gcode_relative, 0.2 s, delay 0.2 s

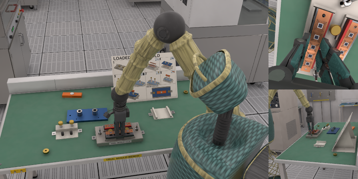R 614 -83 76, 1 0 -100, 81 -59 1, 24. Base. Camera -223 731 1122, 56 -61 -56, -73 -69 3

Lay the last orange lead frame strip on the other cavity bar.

G91 G1 X-0.6 Y-1.3 Z-0.3 A0.0 B0.0 C0.0 S18.7
